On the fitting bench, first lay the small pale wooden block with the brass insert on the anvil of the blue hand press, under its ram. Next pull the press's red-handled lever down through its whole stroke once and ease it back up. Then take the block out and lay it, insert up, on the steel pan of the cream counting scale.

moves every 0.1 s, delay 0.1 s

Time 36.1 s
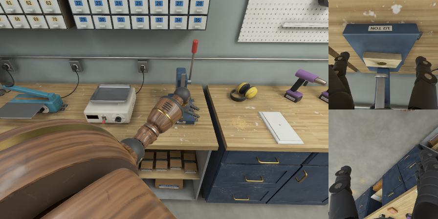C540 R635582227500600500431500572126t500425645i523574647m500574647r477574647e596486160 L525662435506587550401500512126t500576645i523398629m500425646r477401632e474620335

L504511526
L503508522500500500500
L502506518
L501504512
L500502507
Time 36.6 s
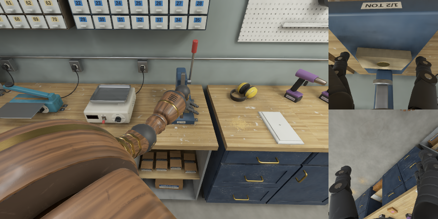C540 R635582227500600500431500572126t500425645i523574647m500574647r477574647e596486160 L527667446506587549401500512126t500576645i523398629m500425646r477401632e484610342

hold
hold
hold
L500500500
Lt500495500m500505500r500497497
Lt500488500m500513500
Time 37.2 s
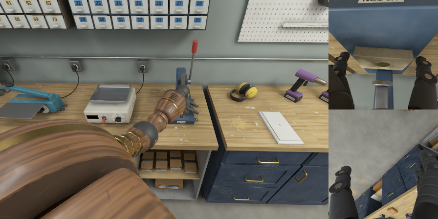C540 R635582227500600500431500572126t500425645i523574647m500574647r477574647e596486160 L527667447506587550401500512126t500575645i523398629m500427647r477401632e484609342

Lt500488500m500512500
Lt500490500m500511500
Lt500492500m500504500
Lt500501501i500500501m500506501
Lt500490503i500503503m500525502r500499499
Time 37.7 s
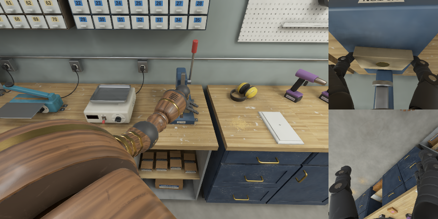C540 R635582227500600500431500572126t500425645i523574647m500574647r477574647e596486160 L527667447506587550401500512107t500564645i523397629m500439646r477402633e484609342

Lt500478504i500506505m500542499r500502501
Lt500471502i500506505m500544496r500504503
Lt500470502i500506505m500545494r500505503
Lt500468500i500506505r500503502
Li500507505r500501501
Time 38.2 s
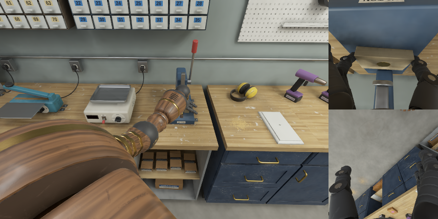C540 R635582227500600500431500572126t500425645i523574647m500574647r477574647e596486160 L527667447506587550401500512103t500563646i523405636m500442647r477412640e484609342

Li500507505m500546494
L500499499t500470501i500507504r500498499
L499497497t500471501i500506504
L499494494
L498492487t500470501i500504502
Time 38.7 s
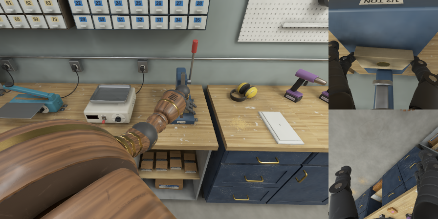C540 R635582227500600500431500572126t500425645i523574647m500574647r477574647e596486160 L527666446506587550401500512103t500563646i523414642m500442647r477411640e483611341

L497490479i500501501
L495489471
L493488467
L487490472t500471501i500497498r500501500
L479492483499501501500
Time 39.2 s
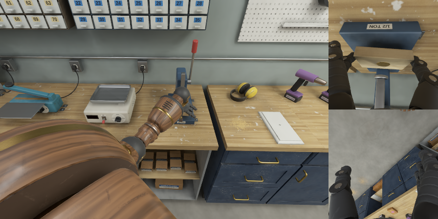C540 R635582227500600500431500572126t500425645i523574647m500574647r477574647e596486160 L523661431506586550401500512103t500563646i523414642m500442647r477411640e470622333

L469496498498501502500t500470501i500497498r500502501
L461501510498502501500r500505503
L456501519498502501500
L454498524
L456493527500501500500
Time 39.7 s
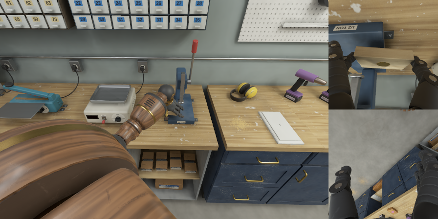C540 R635581227500600500431500572126t500425645i523574647m500574647r477574647e596486160 L502660437505588547401498515103t500563646i523414642m500442647r477416643e453617337

L459488528501501499500
L461482528502501499500
L461478526502501499500
L460475523502501499500
L460473521502500500500
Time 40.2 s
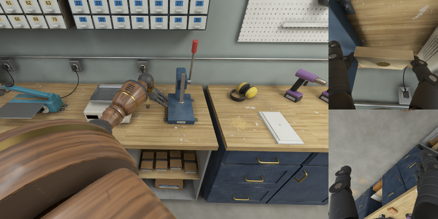C540 R635582227500600500431500572126t500425645i523574647m500574647r477574647e596486160 L477649453508587549402499517103t500563645i523414642m500442647r477417643e442605344

L458473518502500501500
L456475515
L454480512501498500500
L452484510501497500500
L450489508501497500500
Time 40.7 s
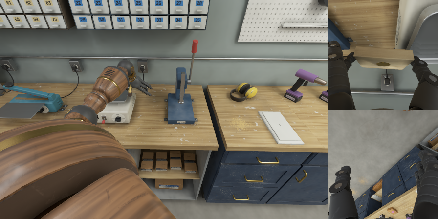C540 R635582227500600500431500572126t500425645i523574647m500574647r477574647e596486160 L454639460506586551401498515103t500563645i523414642m500442647r477417643e431594347

L449492506501496500500
L448496503500495499500
L448498501499495499500
L452499499499495500500
L457500497499495500500
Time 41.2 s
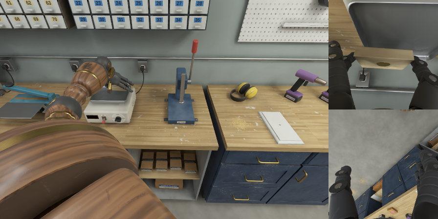C540 R635581227500600500431500572126t500425645i523574647m500574647r477574647e596486160 L426637462503586551400500507103t500563645i523414642m500442647r477417643e422585346

L466500497499495500500
L476500498
L489500498500498501500
L497499499
L500499500500500500500
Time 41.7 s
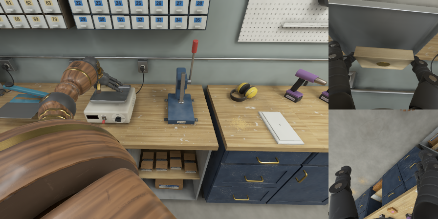C540 R635581227500600500431500572126t500425645i523574647m500574647r477574647e596486160 L415637461500587550400499501103t500563645i523414642m500442647r477417643e420583346

hold
hold
L500504499
L500510499
L501515499
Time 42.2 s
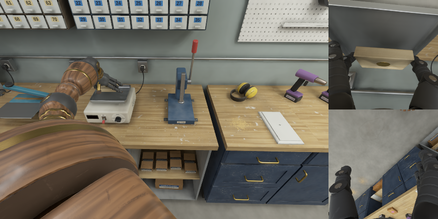C540 R635581227500600500431500572126t500425645i523574647m500574647r477574647e596486160 L415640461501587550400500502103t500563645i523414642m500442647r477417643e421584346

L501518499
L500517499
L500514500
L500509499
L500505499
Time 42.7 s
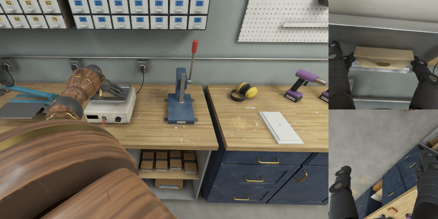C540 R635581227500600500431500572126t500425645i523574647m500574647r477574647e596486160 L415649460501587550400500502103t500563645i523414642m500442647r477417643e424587347

hold
hold
hold
hold
L500500501t500485502m500524500
Lt500499500i500499500m500500501
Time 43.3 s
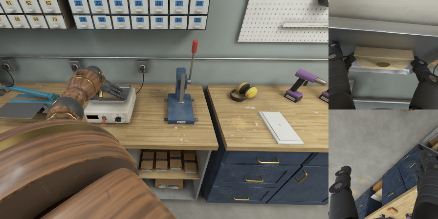C540 R635582227500600500431500572126t500425645i523574647m500574647r477574647e596486160 L415649461501587550400500502104t500563645i523413642m500442647r477417643e425587347

Lt500502500m500499500
Lt500503500m500498500
L500497499t500504500m500498500
L500493499t500508500i500496497m500491500r500494497
L500487499t500506500i500490493m500491500r500489493
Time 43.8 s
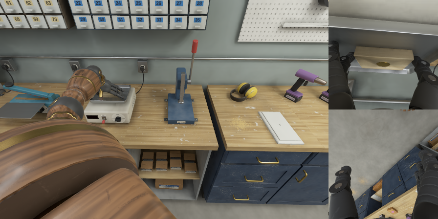C540 R635582227500600500431500572126t500425645i523574647m500574647r477574647e596486160 L416647461501587550400500502120t500571645i523411640m500433647r477413641e424587347

L499482497499500500500i500489492r500487491
L499477493496500500500i500490492r500491493
L500475489494500500500i500493494m500499500
L500473485492500500500
L499474482491500500500r500496497
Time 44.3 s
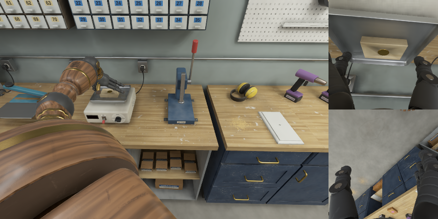C540 R635582227500600500431500572126t500425645i523574647m500574647r477574647e596486160 L415635456500591542400500501126t500573645i523399630m500429647r477405635e417580345

L499479485492500500500
L499486489494500500500i500499499r500496497
L500493494r500496497
Lr500496496
hold
